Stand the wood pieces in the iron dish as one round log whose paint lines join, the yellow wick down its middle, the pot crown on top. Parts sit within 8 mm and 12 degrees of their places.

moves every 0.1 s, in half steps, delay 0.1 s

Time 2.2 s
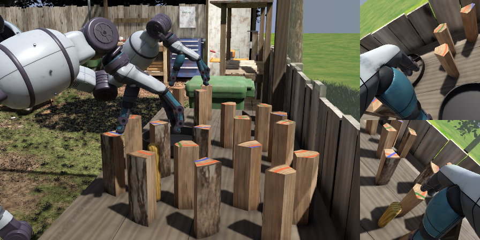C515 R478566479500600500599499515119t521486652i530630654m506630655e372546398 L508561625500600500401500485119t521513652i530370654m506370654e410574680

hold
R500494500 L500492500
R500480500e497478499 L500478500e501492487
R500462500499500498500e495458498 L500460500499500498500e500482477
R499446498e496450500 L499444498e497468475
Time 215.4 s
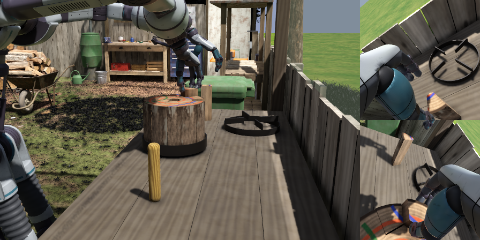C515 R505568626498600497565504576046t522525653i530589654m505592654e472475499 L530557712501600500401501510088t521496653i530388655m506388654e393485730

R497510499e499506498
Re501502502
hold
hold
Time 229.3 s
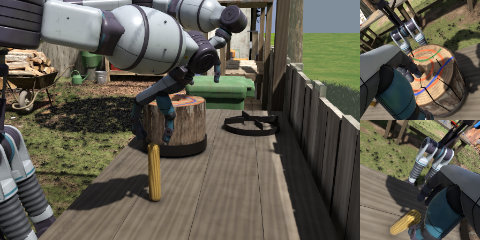C515 R480577489500600500407500537054t521521653i530595654m505595654e425498415 L523555612503600500597497524083t521494653i530390655m506390655e458485672

R498516501t500504500i500496500m500495500 L542488555498430501500e476504543
R500504500t500504500i500496500m500495500 L541488553497430499500e474502544
Rt500504500i500496500m500495500 L541492553498430501500e472504545
Rt500504500i500496500m500495500 L542492555500430500500e471502547
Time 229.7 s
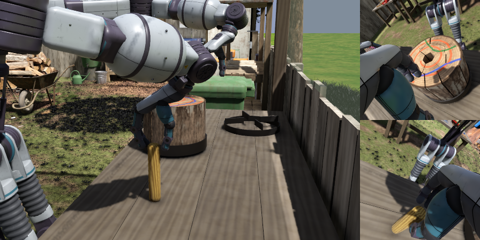C515 R480581490500600500407500537043t521525653i530589654m506589654e426499416 L533552624502600500572499570085t521495653i530390655m506389655e454486680

Rt500504500i500496500m500495500 L542498557500430500500e469502548
Rt500504500i500496500m500495500 L544498556499430498500e464498547
Rt500504500i500496500m500495500 L544496556499430498500e464494546
Rt500504500i500496500m500495500 L543498559499432498500e467496542
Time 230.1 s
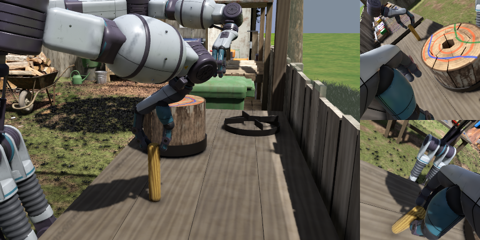C515 R481581490500600500407501537033t522530653i530584654m506582654e426500416 L542551636500600501527499596085t521495653i530390655m506389655e448486689

R497502499t500504500i500496500m500495500 L550502565499440498500e476500528
Rt499500500i500501500m500495500 L556498569499454496500e489500511
Rt500503499i500499499m500500499 L545498554499474498500
Rt500507498i500497499m500500499 L528504534
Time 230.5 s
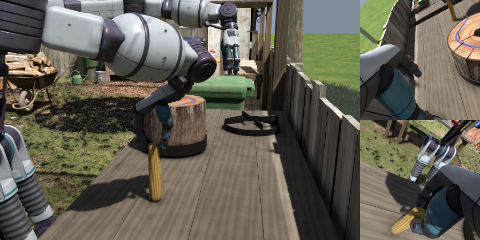C515 R480581490501600500407501537027t522532654i530581655m505578655e425499416 L553550650500600500483500599085t521495653i530390655m506389655e443485694

Rt500508498 L514504514
Rt500506499m501498500
Ri500496499m501497499
L498500501
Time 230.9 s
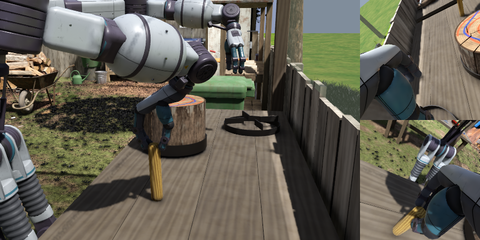C515 R481581490500600500407500537026t522534653i530581654m506579654e426499416 L556550655500600500479500598085t521495653i530390655m506389655e445486692

Rt500506499m500497499
hold
hold
Rt501507499
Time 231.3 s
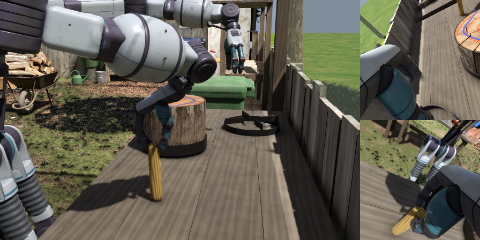C515 R480581490500600500407501537026t522533653i530581654m506579654e425499416 L556550655501600500479500598085t521495653i530390655m506389655e445486693

R500492500
R500482500
R499462503t500507498i500495499
R500436506m500497499
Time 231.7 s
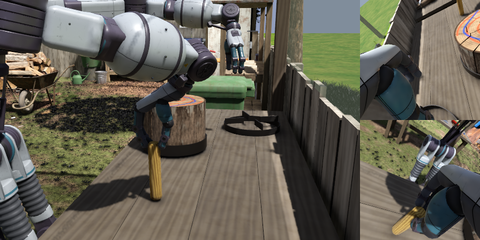C515 R480580490500600500407501537026t522534653i530581654m506579654e425499416 L556550655501600500479500598085t521495653i530390655m506389655e445486693

R502410512500502500500t500508498e499466498
R504392522501504502500e505458502
R503386537501506502500e512460508
R505386554501510502500e519462516
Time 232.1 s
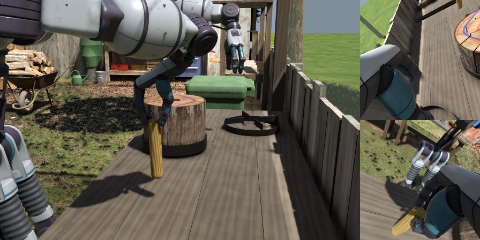C515 R481565491501600500407501538025t522534653i530581654m506578654e425492415 L556550655501600500479500598085t521495653i530390655m506389655e445486693

R509394569501512502500e529462526
R510404584501514502500e541462536
R511420598501514502500e548466544
R513434608501514502500e553470551
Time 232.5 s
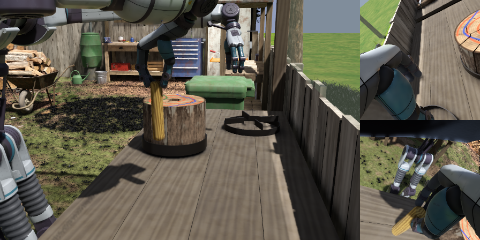C515 R482538506500600500411500546025t522534653i530581654m506578654e431484420 L556550655501600500479500598085t521495653i530390655m506389655e445486693

R513448617500514500500e556472558
R511462622500514500500e559476566
R513474626503514501500e558480570
R515482627503514501500e558484576
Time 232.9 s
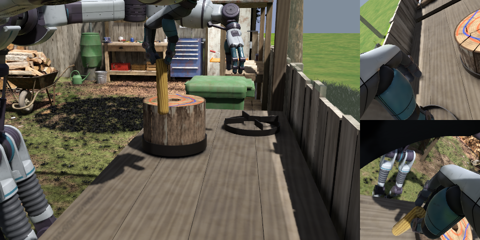C515 R484527531499600499416500555025t522534653i530581654m506578654e443477433 L556550655501600500479500598085t521495653i530390655m506389655e445487693

R514490629503514501500e555488578
R514494629502514499500e551488581
R514496629502514499500e548490584
R514498629502514499500e545492588
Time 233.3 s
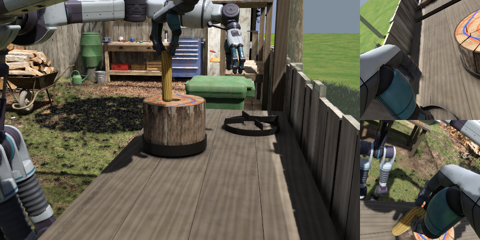C515 R487523558498600499423499563025t522534653i530581654m506578654e455474451 L556550655501600500479500598085t521495653i530390655m506389655e445486693

R514502629502512499500e543494593
R514506629504510499500e540496596
R513514617504506499500e533500590
R510520596502504499500e527506579
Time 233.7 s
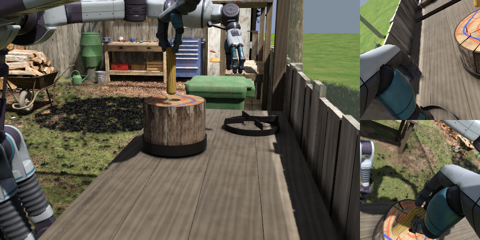C515 R490523586497600499428498570025t522534653i530581654m506578654e465472471 L556550655501600500479500598085t521495653i530390655m506389655e445486693

R509522569e519510557
R506524538e511512530
R503520514e504512511
hold
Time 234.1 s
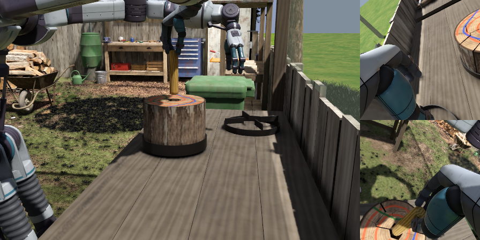C515 R491527602497600499430498571025t522534653i530581654m506578654e470473485 L556550656501600500479500598085t521495653i530390655m506389655e445487693

hold
R500502500
hold
hold
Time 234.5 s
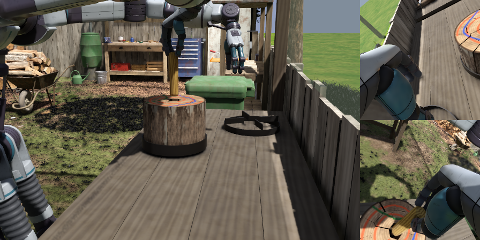C515 R491529602497600500430498571025t522534653i530581654m506578654e470474485 L556550655501600500479500598085t521495653i530390655m506389655e445487693

hold
R502500499
L499500498
hold
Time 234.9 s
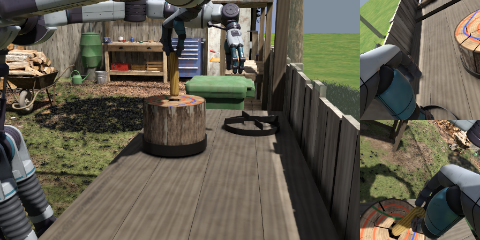C515 R492529603498600500430498571025t522534653i530581654m506578654e470474485 L556550655501600500479500598085t521495653i530390655m506389655e445486693

hold
hold
R501512502
R500522500503500501500
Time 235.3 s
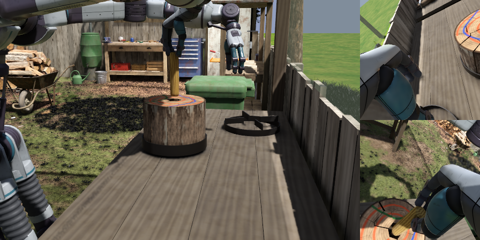C515 R492529603498600500430498571025t522534653i530581654m506578654e470474485 L556550655501600500479500598085t521495653i530390655m506389655e445486693

R502522499
R502514499t501508499m500496499
R500512500
R498514501
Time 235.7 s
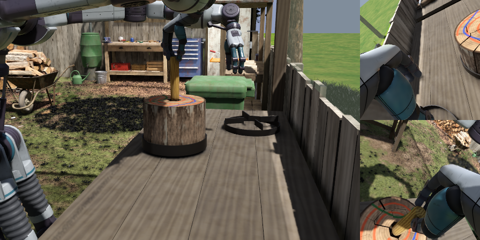C515 R492533603497600501430497571025t522534653i530581654m506578655e470477485 L556550655501600500479500598085t521495653i530390655m506389655e445486693

R498524501e502506499
R500534500e502510499
R502550499e503522501
R502562499e503532501
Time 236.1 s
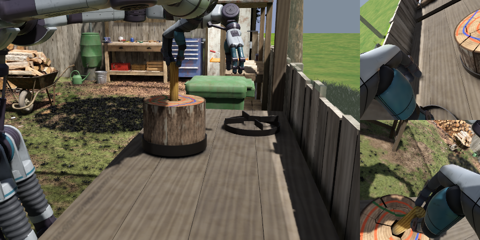C515 R492539603497600501430497571025t522534653i530581654m505578655e471479485 L556550655501600500479500598085t521495653i530390655m506389655e445487693

R500568500e504536500
R500568500e504536500
R500568500e503534501
R500566500e501532502
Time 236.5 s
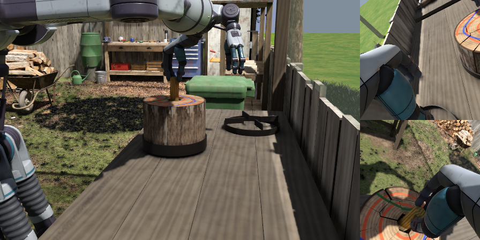C515 R492554603497600501430497571025t522534653i530581654m505578655e471487485 L556551655501600500479500598085t521495653i530390655m506389655e445487693

R497568499e501536504
R499566498e501536504
R502548499e501526502
R500526500e501512502
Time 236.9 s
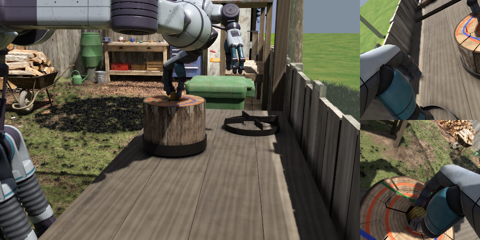C515 R492568603497600501430497571025t522534653i530581654m505578655e472494486 L556550655501600500479500598085t521495653i530390655m506389655e445487693

R498510501
R500502500
hold
hold
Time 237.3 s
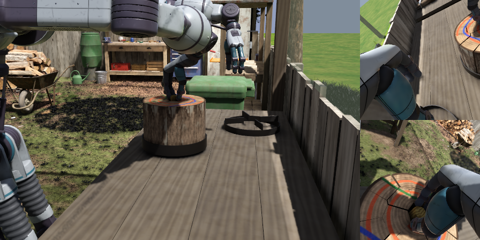C515 R492570603497600502430497571025t522534653i530581654m505578655e472496486 L556550655501600500479500598085t521495653i530390655m506389655e445486693

R500500500t499494500i500503500m500503500
hold
Rt499493500i499503500
Rt499492500i500503499m500503499
Rt499491500i500503500m500503500
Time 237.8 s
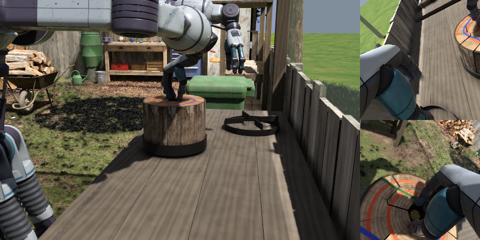C515 R492570603497600502430497571033t521528653i530583654m505581655e472496486 L556550655501600500479500598085t521495653i530390655m506389655e445487693

Rt499495500i500504500m500503500
Rt500499500
Rt501504500i500502500
Rt502506500
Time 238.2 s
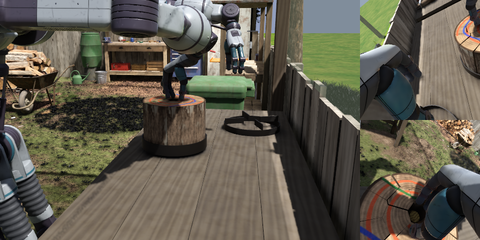C515 R492570603497600502430497571044t520522653i530588654m505584654e472496486 L556550655501600500479500598085t521495653i530390655m506389655e445486693

Rt502506500
Rt502506499
hold
Rt500501500
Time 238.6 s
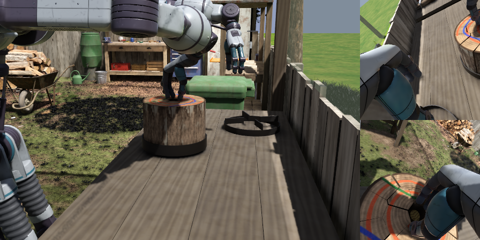C515 R492570603497600502430497571038t522528653i530588654m505584654e472496486 L556550655501600500479500598085t521495653i530390655m506389655e445486693

Rt498498500m500501500
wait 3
R499486498t500498501i500502501m500505500
R498470501t500495501i500505501m500508500
R498444501499500496500t500492500i500508500m500511500e499462498
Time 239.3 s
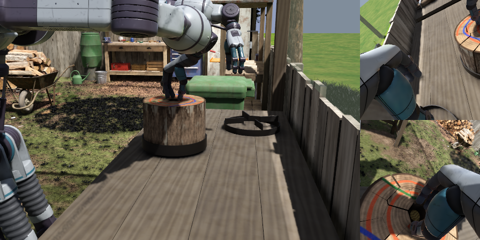C515 R492569603497600502430497571040t521527653i530589654m505586654e472496486 L556550655501600500479500598085t521495653i530390655m506389655e445487693

R498430501496498495500t500490500i500510500m501511500e498448501
R498434501496498495500t501489500i500510500m501511500e498454501
R498458501m500507500e498474501
R500484500
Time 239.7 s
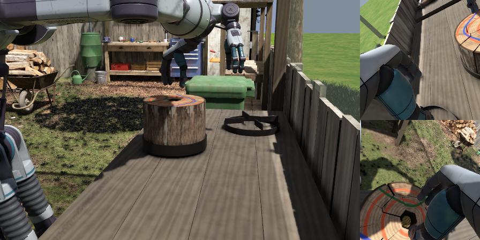C515 R492556603500600500429500570063t521517653i530600655m506600654e471487485 L556550655501600500479500598085t521495653i530390655m506389655e445486693

hold
R502500499
hold
hold
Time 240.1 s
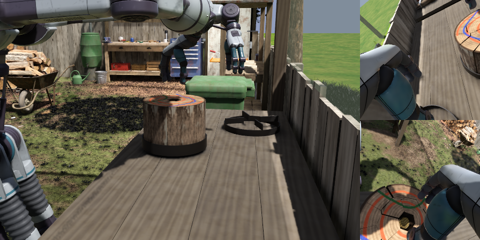C515 R492554603500600499429500570070t522513654i530603655m506604654e471485485 L556550655501600500479500598085t521495653i530390655m506389655e445487693

B500502499
B501505497
B501508495
B501511494
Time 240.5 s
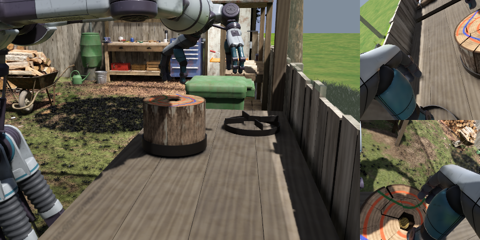C515 R492553603500600500429500571070t522513654i530603655m506604654e471485486 L556550655501600500480500598085t521495653i530390655m506389655e446486693

B502514492
B502518490
B503521488
B503524486
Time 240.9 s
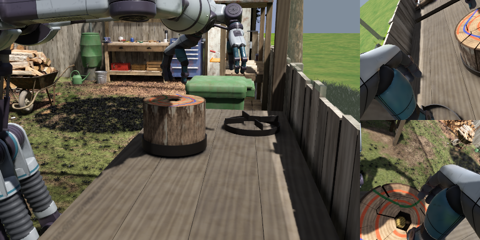C515 R493553605500600500431500572070t522513654i530603655m506604654e470485489 L559550656501600500482500598085t521495653i530390655m506389655e449486697

B503526485
B503528484
B504530482
B505533481
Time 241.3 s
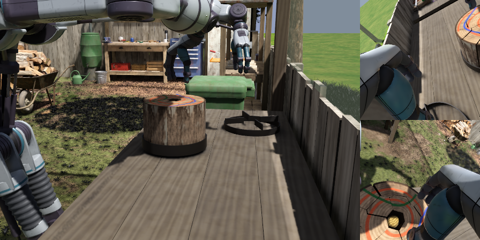C515 R496554610500600500434500575070t522513654i530603655m506604654e467485495 L564550658501600500486500599085t521495653i530390655m506389655e456486703

B505535480
B505536479
B505537478
B505538478
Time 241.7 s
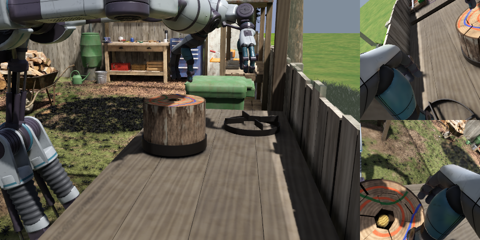C515 R500554616500600500439500579070t522513654i530603655m506604654e465485503 L571550660501600500492500600085t521495653i530390655m506389655e466486712

B505538478
B505539477
B505539477
B505539477
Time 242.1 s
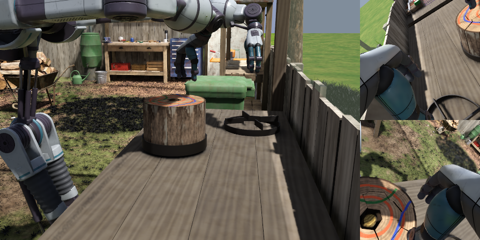C515 R505553623500600499444500583070t522513654i530603655m506604654e462485512 L579550661501600500499500600085t521495653i530390655m506389655e478486720

B505539478
B505538478
B505537479
B505536479
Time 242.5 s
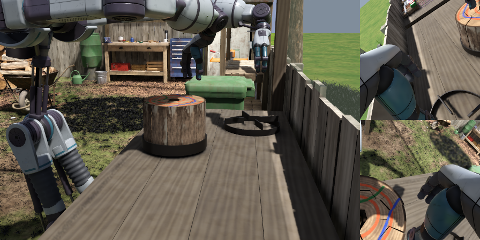C515 R511554629500600499450500587070t522513654i530603655m506604654e460485521 L587550662501600500506500600085t521495653i530390655m506389655e490486728

B505534480
B504532481
B504530483
B504528484
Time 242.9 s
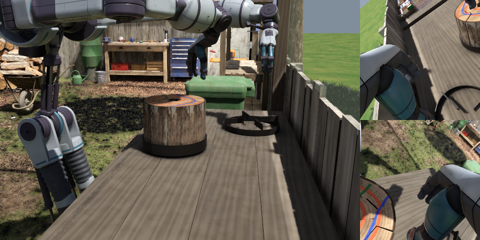C515 R516554634500600499456500590070t522513654i530603655m506604654e459485530 L594550663501600500512500599085t521495653i530390655m506389655e501486734

B503525485
B502523487
B502520489
B502517490
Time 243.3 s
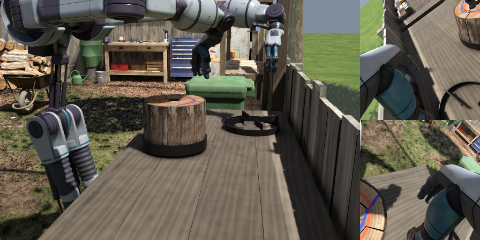C515 R520554638500600499460500592070t522513654i530603655m506604654e458485536 L600550663501600500516500599085t521495653i530390655m506389655e510486739

B502514492
B502511494
B501507496
B500504497
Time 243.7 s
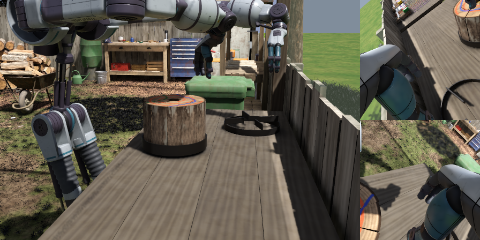C515 R523554640500600499462500592070t522513654i530603655m506604654e458485540 L603550663501600500519500598085t521495653i530390655m506389655e515486741

hold
hold
hold
hold
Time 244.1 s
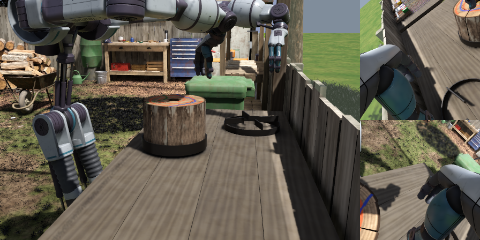C515 R523553640500600499462500593070t522513654i530603655m506604654e458485540 L603550663501600500519500598085t521495653i530390655m506389655e515486741

hold
hold
hold
hold
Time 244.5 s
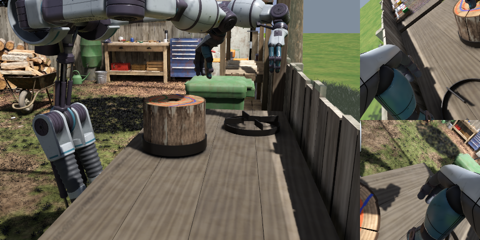C515 R523554640500600499462500593070t522513654i530603655m506604654e458485540 L603550663501600500519500598085t521495653i530390655m506389655e515486741

R507510508t500503500i500499500m500499500 L501514504t501497500m500501500
R519524516t500507500i500495500m500495500 L504534511500498500500t501494500i500503500m500505500
R540548532500504500500t500510500i500492500m500492500 L508568522500490500500t500491500i500507500m500508500
R558566547500506500500t500504500i500490500m500490500e539536558 L514592533500478500500t500490500i500510500m500510500e492534531
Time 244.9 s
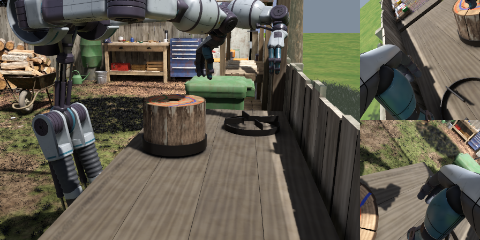C515 R525556641500600500463500593066t522515654i530602655m506602654e460487542 L603553664501600500519500598081t521492653i530390655m506391655e515488741

R569580560500512500500t500503500i500495500m500495500e544542571 L515614541500466500500t500489500i500511500m500511500e487538541
R573586565499516498500t499503500i500496500m500496500e542548578 L516616543500458500500t500490500i500511500m500511500e485540546
R573588565499518498500e540556583 L513614540499460498500t500492500i500505500m500505500e486542537
R572588563499518498500t500500499m500499500e535556589 L511600534499468498500t500498500i500505500m500504500e488540526
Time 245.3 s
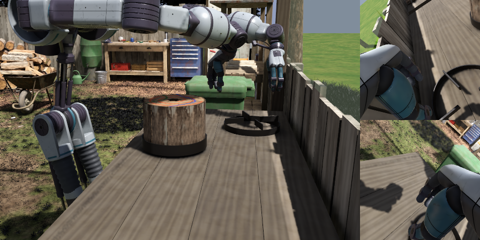C515 R539572653499600500470500595051t522521654i530593655m506593654e469497557 L606576672500600501496499600055t522480653i530404655m506404655e513497748

R570582557501514497500t500504499i500496499m500498499e530554591 L507572525499482498500t500498500e492530514
R561574550500510496500t500501500i500499500m500499500 L506546515i500504500
R544554537499506496500t500504500i500498500m500499500e514550565 L503522507t499500500i500501500
R528532524t500500501i500502500e503542544 Lt500499500
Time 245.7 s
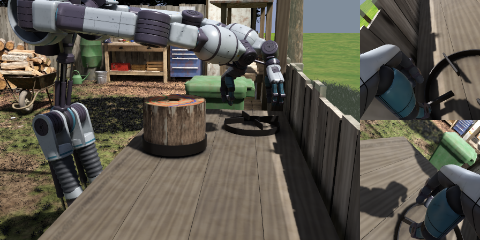C515 R553590665499600500480500598045t521525653i530589654m506591654e476509577 L608593678500600501481500598047t522476653i530409655m506408655e512504751

R512516510e499526520
Rt500499500m500501500e499508503
hold
hold
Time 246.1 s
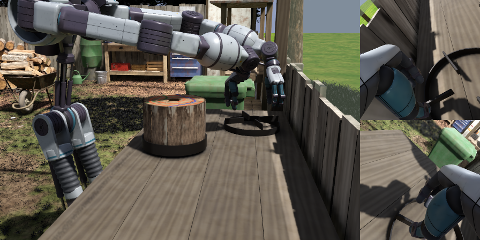C515 R557594669500600499481500598046t521525654i530591654m506591654e476515583 L608593678501600500481500598046t521475653i530409655m506408655e512504752

hold
hold
hold
L500500500
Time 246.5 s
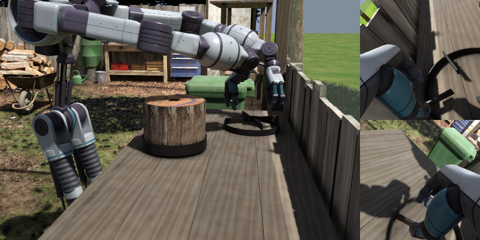C515 R557594669500600499481501598046t521525653i530591654m506592654e476515583 L608594678501600500481500598046t521475653i530409655m506408655e512504752

hold
hold
R500510500t500502500i500499500m500499500 L500512500t500499500i500503500m500502500
R500524500t500505500i500496500m500495500e496526506 L500524500t500495500i500506500m500506500
R500544500t500505500e492546512 L501544502i500506500
